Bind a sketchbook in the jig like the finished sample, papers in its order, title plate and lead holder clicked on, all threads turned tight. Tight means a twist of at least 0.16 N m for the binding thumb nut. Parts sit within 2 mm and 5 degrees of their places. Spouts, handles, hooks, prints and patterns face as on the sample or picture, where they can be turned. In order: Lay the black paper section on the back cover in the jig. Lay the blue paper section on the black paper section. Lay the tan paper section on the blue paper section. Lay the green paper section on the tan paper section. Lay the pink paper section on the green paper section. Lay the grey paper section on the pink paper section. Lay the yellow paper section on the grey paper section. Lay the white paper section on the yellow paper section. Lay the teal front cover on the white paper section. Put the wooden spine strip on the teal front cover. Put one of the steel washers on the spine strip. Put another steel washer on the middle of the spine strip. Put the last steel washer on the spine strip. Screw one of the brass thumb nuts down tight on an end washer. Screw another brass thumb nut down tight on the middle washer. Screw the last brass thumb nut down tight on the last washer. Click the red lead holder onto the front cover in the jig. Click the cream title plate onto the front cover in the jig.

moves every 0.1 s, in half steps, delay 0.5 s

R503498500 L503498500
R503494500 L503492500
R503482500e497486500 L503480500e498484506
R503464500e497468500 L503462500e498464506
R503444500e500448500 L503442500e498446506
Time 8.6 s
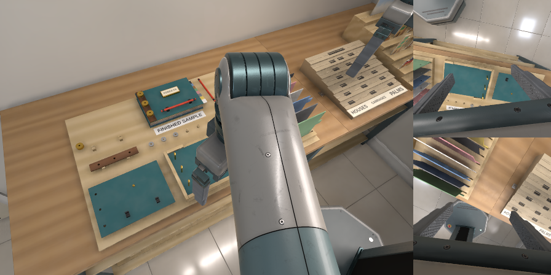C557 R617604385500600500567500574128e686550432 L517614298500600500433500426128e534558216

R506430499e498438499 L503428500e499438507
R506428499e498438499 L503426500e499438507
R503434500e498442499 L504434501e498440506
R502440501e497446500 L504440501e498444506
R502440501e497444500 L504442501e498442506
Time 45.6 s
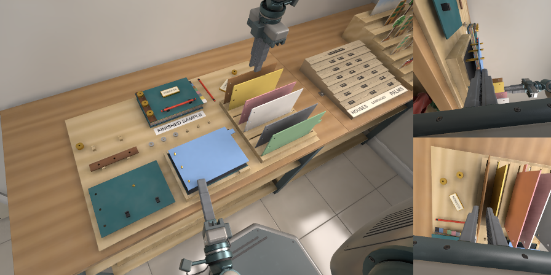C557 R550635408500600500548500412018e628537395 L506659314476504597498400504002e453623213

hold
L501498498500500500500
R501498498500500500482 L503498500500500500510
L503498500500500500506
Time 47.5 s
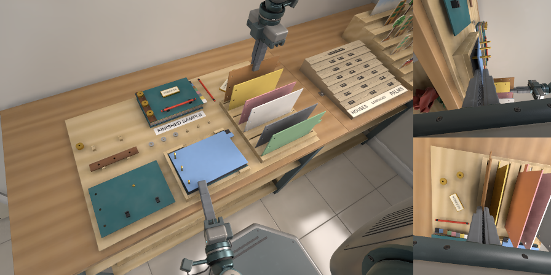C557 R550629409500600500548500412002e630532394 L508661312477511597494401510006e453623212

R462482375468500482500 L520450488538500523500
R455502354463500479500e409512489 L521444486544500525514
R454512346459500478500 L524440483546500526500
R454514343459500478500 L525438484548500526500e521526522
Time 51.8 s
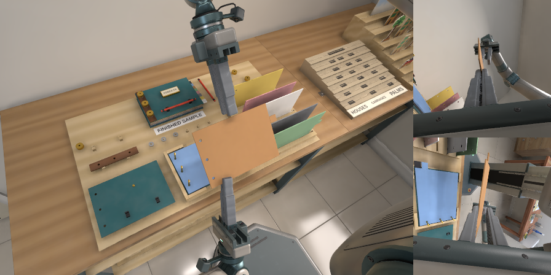C557 R520608336530578445537438431018e583537380 L520634307486440579530422445002e463634221

R463558496547500527500 L476550524454500474500e473474489
R461556494546500529500 L477550523454500474500
R465550495541500525500e459456452 L479544519457500476500
R471542495534500522500e461462453 L485536516467502481500
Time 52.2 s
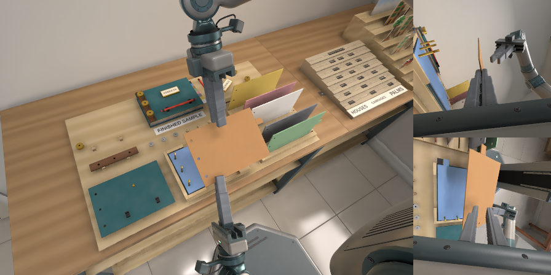C557 R514618335519592466544460419018e580531377 L516642311480462590519408465002e461632217

R480528497523500516500 L491526511476502486500
hold
R498506499506500505500 L500506503
hold
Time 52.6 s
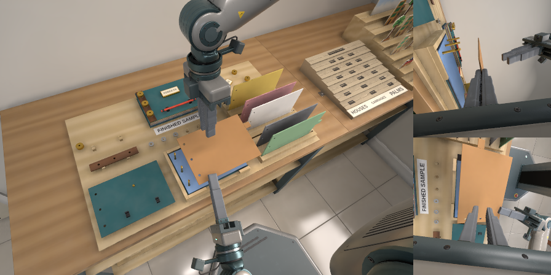C557 R508627334506599489547487413018e575524371 L512650315476488596506401489002e457628216

hold
hold
hold
R522498505 L498498499
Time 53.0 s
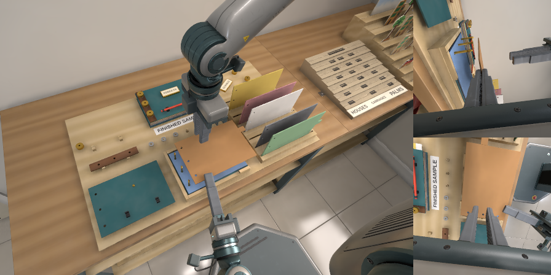C557 R505631334500600499548499412018e571520366 L511653316477500597500400500002e455626215

R545498511 L494500495
R582498522 L486500492
R610498529 L480502487499498502500
R632498533 L478502485
R641498535e595466548 L480502484
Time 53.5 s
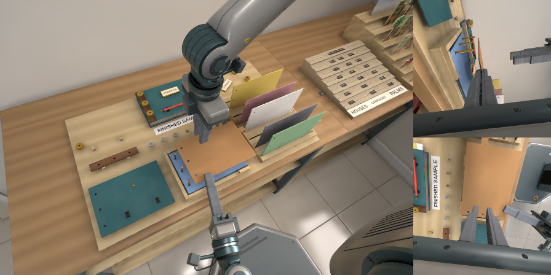C557 R505631334500600500548500412018e571520366 L511653316477500597500400500002e455626215

R642498537 L486502489
R643498535 L491502493
R645500536 L497506495
R645500536 L501508498
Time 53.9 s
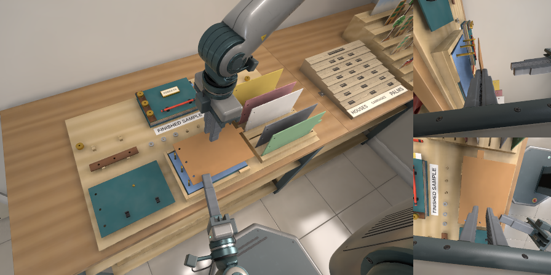C557 R516631337499600500548500412018e581516372 L508654315477500597500400500002e454624213

R645500536e632506549 L503512500
R645498536e650532556 L503512500
R645498533e666554558 L501510498
R642500534e675570553 L501508498
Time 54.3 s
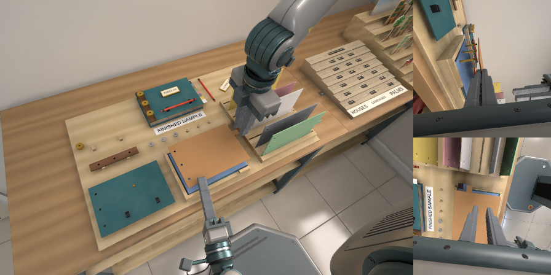C557 R538631343499600500548501412018e597511379 L506654313476500597500400500002e453622212

R622500530e653560535
R597500523
R561500513
hold
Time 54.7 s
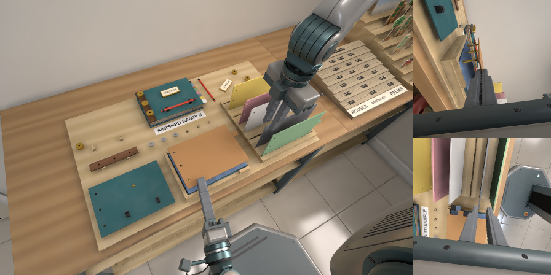C557 R559631348499600500548500412018e620513387 L506656313476500597500400500002e453623212

hold
hold
R503498500
hold
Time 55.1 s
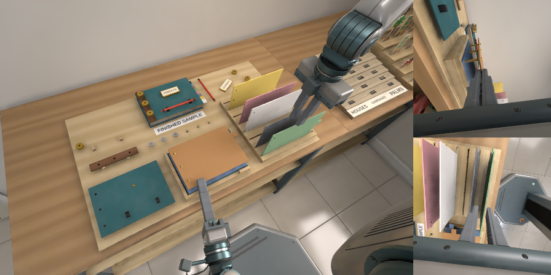C557 R577631353499600500548500412018e641521391 L506657313476500597500400501002e453623212

R503500500
R501514498 L503504500497500498500
R501530498e498540512 L503512500492500497500
R501550498e496568517 L503520500488500493500
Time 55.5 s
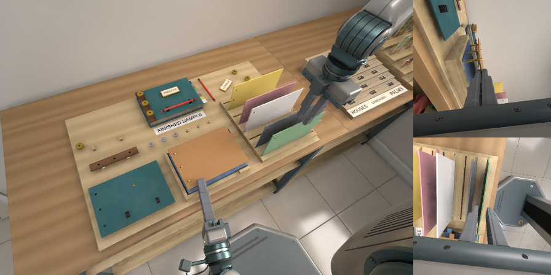C557 R580631353500600500548500412018e643521391 L506657313476500597500400500002e453623212

R503560500e496576517 L502522501486500492500
R503552500e494562513 L502518501
R503534500
hold
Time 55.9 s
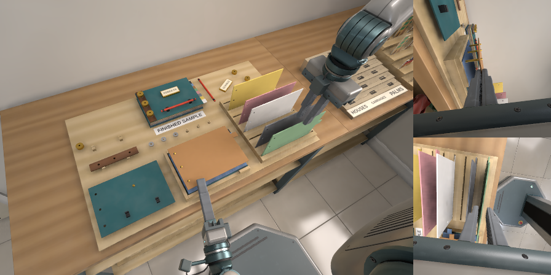C557 R580632353500600500548500412018e642523392 L506658313476501597500400501002e453623212

hold
hold
hold
R501500498500500500482 L501498498500500500510
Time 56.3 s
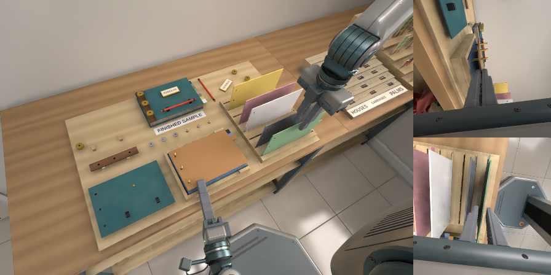C557 R580640353500600500548500412018e642532394 L506661314476509597496400508002e453622212

L501498498500500500506
hold
hold
hold
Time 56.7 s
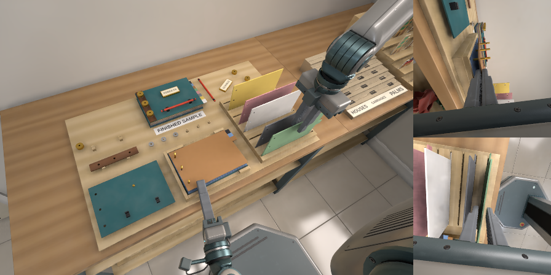C557 R580641353500600500548500412018e642533394 L506661314476509597496400508002e453622212

hold
R501476498 L502498497
R501448498 L507498495
R501408498 L512498489
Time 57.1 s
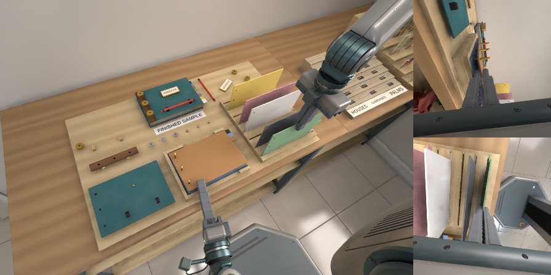C557 R580642353500600500548500412002e642533394 L506661314476509597496400508006e453622212

R502376497e530410472 L518498484
R502356497e537396466 L522498479
R501346496e542394460 L525498479
R497350495498500499500e537406460 L522494482503500502500
R486364492495500496500e519422464 L520488485509500505500
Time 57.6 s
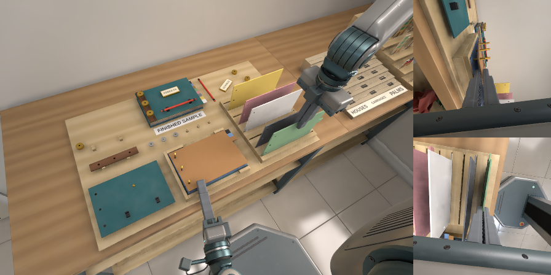C557 R580636353500600500548500412002e644529393 L506661313476509597496400508006e453622212

R457404481485500490500e468452482 L517474488520500511500
R425446469472500483500e413486500 L519460489530500516514
R396484458463500479500e366520514 L520448488538500523500e521526512
R378506451457500476500e344546516 L521442486544500525500e523526516
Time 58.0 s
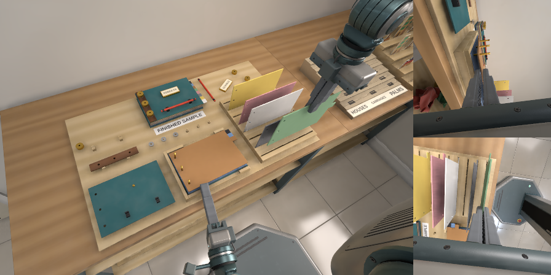C557 R580614353500600500548500412002e650513388 L509661310476509597496400508006e455624211

R370516448453500475500e335566514 L522440485547500527500e522526517
R370518445453500475500 L527438483548500526500e522526520
R370518445453500475500 L528438481548500526500
R370516445455500477500 L528438481548502526500
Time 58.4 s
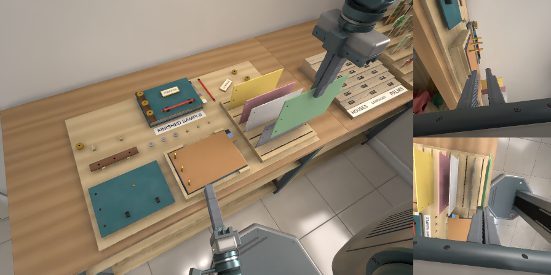C557 R571602350507599489547487413002e641508386 L512656309476495597503400495020e457627211

R369516447453502475500 L528440481547500527500
R373516447455502477500 L526440480547500527500
R390512456459502480500 L528442481546500526500
R415510465468500485500 L525446482543502524500
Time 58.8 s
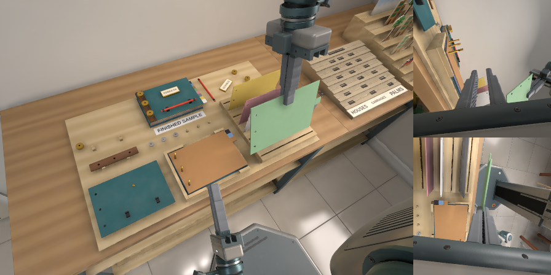C557 R551605343520591465544460420002e616518388 L515647306479468592516406471020e461631214

R449504477 L520454491532502518500
L515462504521500512500
L507460521e490496528
L501458534
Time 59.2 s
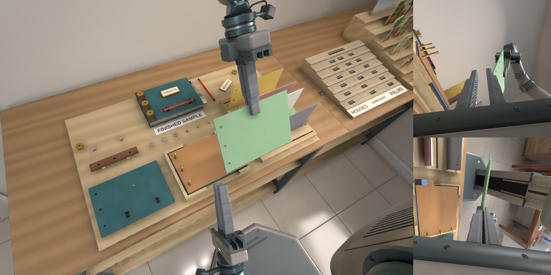C557 R531607335531577444536436432002e592535384 L519639304485444581528419449020e463634217

L498464534
L498476524
L500486513
hold
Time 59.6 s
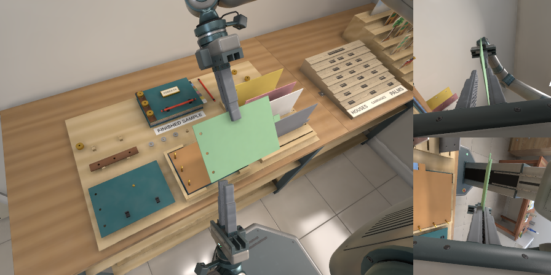C557 R524608333534571438534430438002e584541381 L521632303490432573534429438020e464635220

hold
R503498500
L503500500500500500480
hold
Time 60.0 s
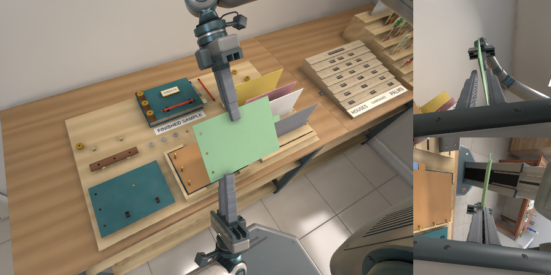C557 R524608333534571438534430438002e584541381 L521628308490431572534430438020e462634223

hold
hold
hold
hold
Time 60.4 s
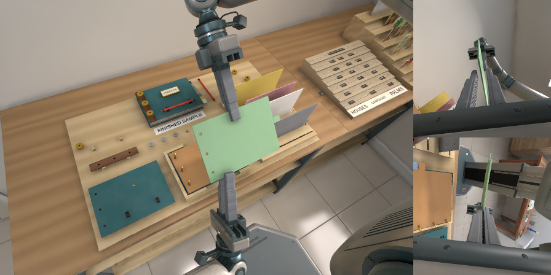C557 R524608333534571438534430438002e584541381 L520627308490431572534430438009e462634224

R503498500500500500516
hold
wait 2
R502494501 L504500495
R499488507e494492495 L507508491
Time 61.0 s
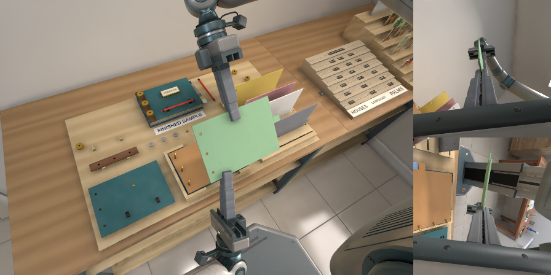C557 R524608333534571438534429438003e584541381 L520628308490431572534429438002e462634224

R494484513502500501500 L510516485498500499500
R488482518505500504500 L511526483494500498500
R480496515512500507500 L506532489488500493500
R474518507524500514500 L496538502477500487500
R470540499533500519500 L486542514467500481500
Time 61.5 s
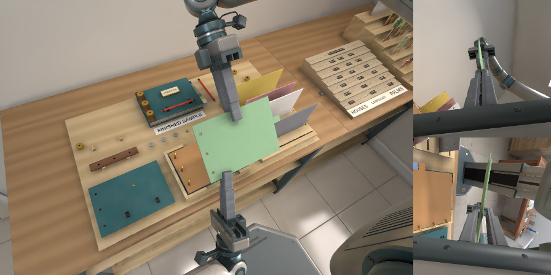C557 R524608333534571438534429438018e584540381 L521628308490432572534429438002e463634223

R465554495541500522500 L477544523459500478500
R464558494544500525500 L474546526456500475500e481478479
R464560494546500526500 L474548526456500475500e478476483
R463560496547500527500 L477550525454502474500e477476487
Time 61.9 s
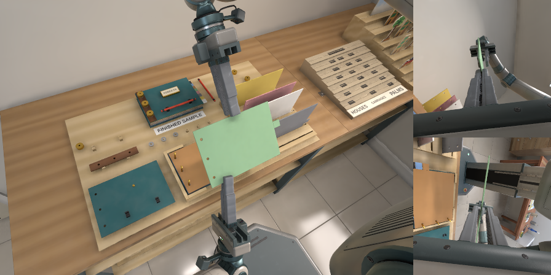C557 R522606335533573440535432436018e583538380 L521632306488434575533427441002e464635221

R463560496547500527500 L477550525454500474500
R463558496546500526500 L477550523454500474500
R463556496546500526500e459450452 L477548523456500475500
R465550495541500525500 L479546519459500478500
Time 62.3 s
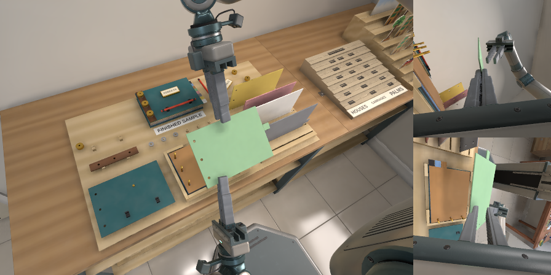C557 R516614335524587457541451423018e581532377 L518639309482453586523413458002e462632217

R473542496534500522500 L485538516467502481500
R480528497525500517500 L490526513476500486500
hold
L500506503492500497500
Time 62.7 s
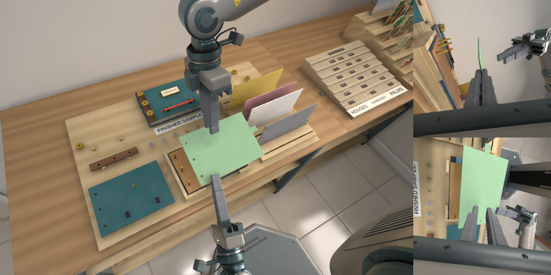C557 R510624334512597481546477414018e576525372 L514647313477478595511403480002e459629215

hold
hold
hold
R518498512 L500498497
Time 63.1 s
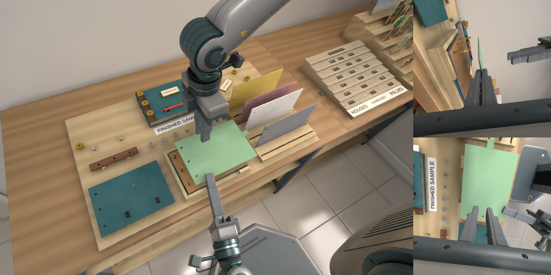C557 R505630334501600498548498412018e571520366 L511653316476498597501400498002e456626215

R536500529 L495498496
R564500554 L486500492
R585498573 L480502489
R601498588e594484559 L477504487
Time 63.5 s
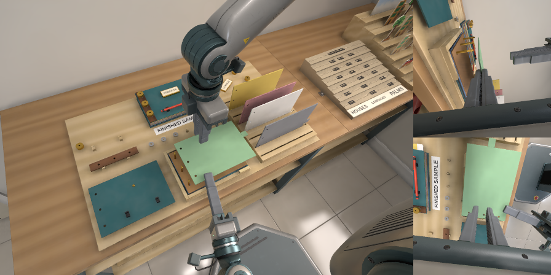C557 R505631334500600500548500412018e570519366 L511653316476500597500400500002e456626214

R610498593 L482502488
R612498594 L487502490
R612498594 L492502494
R610498596 L498506496
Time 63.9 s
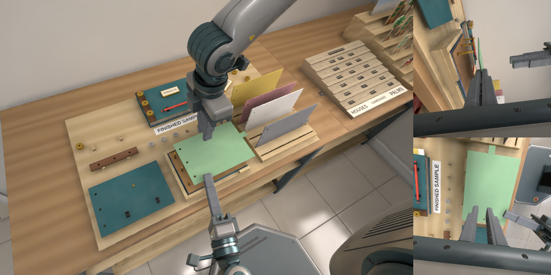C557 R510631339500600500548500412018e577518371 L509653316476500597500400500002e455625213

R612500597e616498547 L501508498
R612500597e623516547 L503512500
R613500595e633528548 L503512500
R612498594e639538544 L503512500
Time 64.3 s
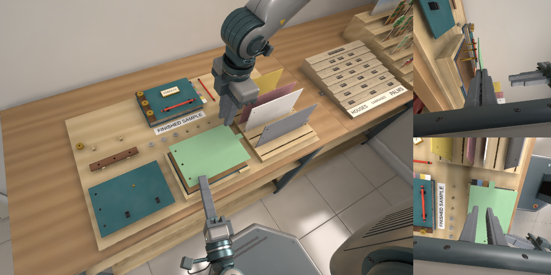C557 R526631353499600500548500412018e594516380 L506654314476500597500400500002e453622212

R609498592e643550539
R594498580e621544528
R576500565 L501500498
R550500540
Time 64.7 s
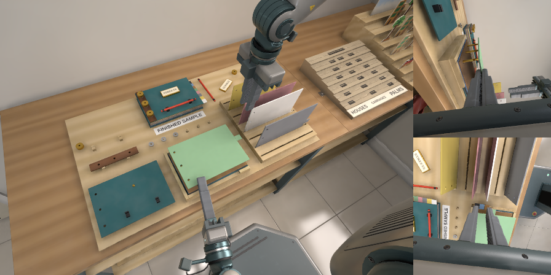C557 R543631367499600500548500412018e614516387 L506656314476500597500400500002e454623212

hold
hold
hold
hold
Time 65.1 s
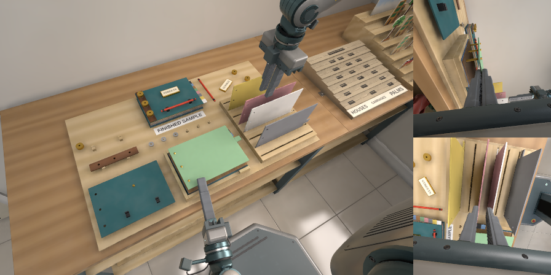C557 R558631381499600500548500412018e634523392 L506657314476500597500400500002e454623212

hold
hold
hold
R500498500
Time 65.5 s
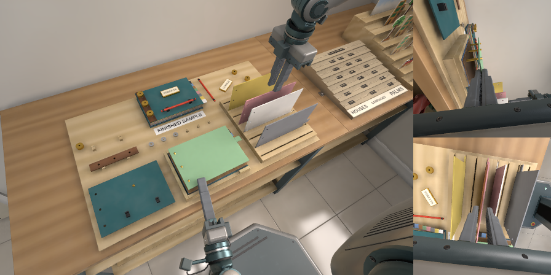C557 R563631385500600500548500412018e638524392 L506657314476500597500400500002e454623212

R498498499
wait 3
R501512498 L503504500497502498500e494494508
R501530498 L503512500492502494500
R504550498 L503516500488500493500
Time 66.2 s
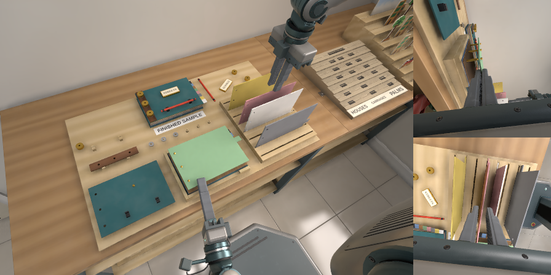C557 R563631385500600500548500412018e637524392 L506657314476500597500400500002e454623212

R504562498e490552513 L501518498486500492500
R502552497e497558513 L501514498
R501534498e504550511 L501508498495500496510
L503502500498500499506
hold
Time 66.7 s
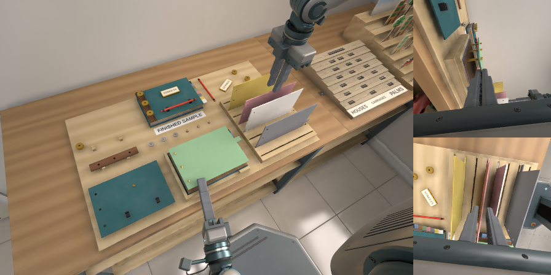C557 R562633385500600500548500412018e636526393 L506658314477503597499400503002e453622212

hold
hold
hold
R503498500500500500482
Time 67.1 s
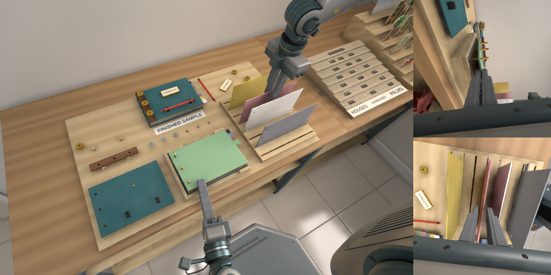C557 R562641385500600500548500412018e636533395 L506660314477508597496400508012e453622212

hold
hold
hold
hold
hold
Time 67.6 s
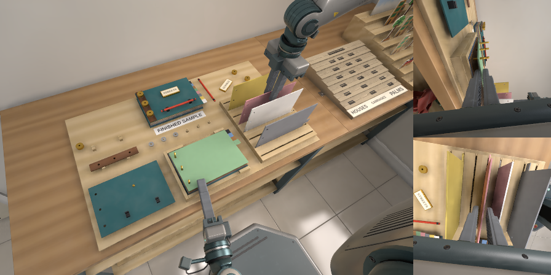C557 R563642385500600500548500412018e637533395 L506661314477509597496400508006e453622212

R502476497 L502498497
R502448497 L505498494
R501408498 L512498489
R501376498 L517498485
R501354498e523420477 L522498482
R501346496e523416475 L525498479
